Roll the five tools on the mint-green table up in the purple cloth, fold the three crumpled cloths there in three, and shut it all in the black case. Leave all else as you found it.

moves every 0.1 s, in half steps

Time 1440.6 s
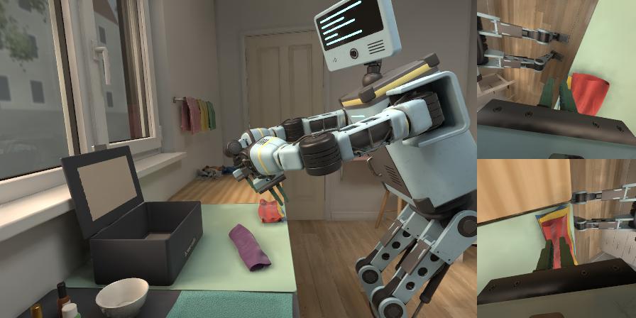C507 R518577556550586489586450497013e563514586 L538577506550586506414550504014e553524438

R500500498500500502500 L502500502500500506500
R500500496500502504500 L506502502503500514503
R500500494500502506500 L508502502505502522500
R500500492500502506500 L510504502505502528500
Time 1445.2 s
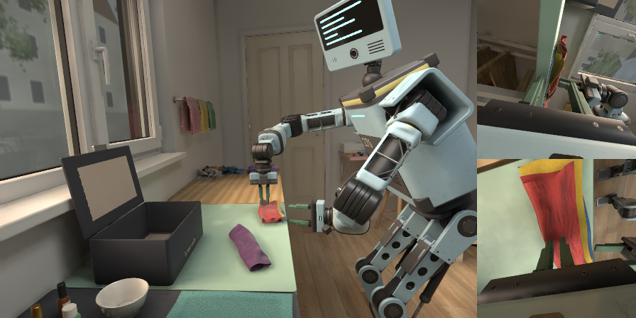C507 R522586536499600491599500488013e564510601 L543591515406500535500400500049e575555430

R502514498
R502510498502500500500
R500506498
hold
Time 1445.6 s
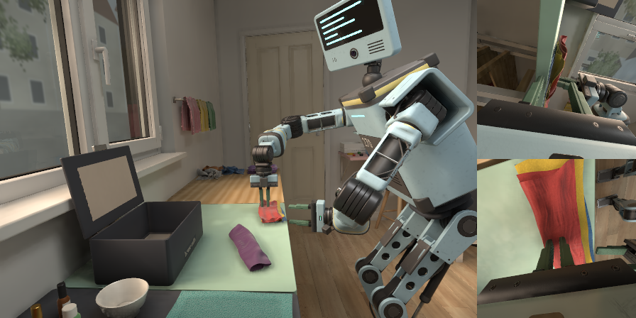C507 R522588535499600493599500488013e564511600 L543591515406500535500400500049e575555430

hold
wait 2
R500502500
hold
R500504500
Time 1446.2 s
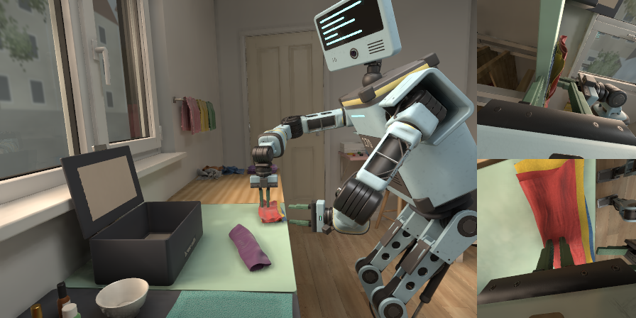C507 R522589535499600493599500488013e564511600 L543591515406500535500400500049e575555430

R500504500
R500504500
R500504500
R500504500
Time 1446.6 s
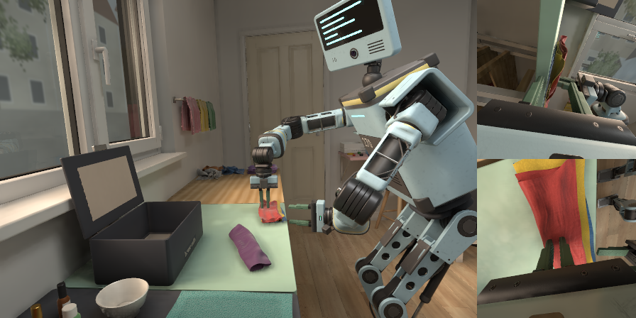C507 R522590535499600493599500488013e564512600 L543591515406500535500400500049e575555430

R500504500
R502504500
hold
R504502500
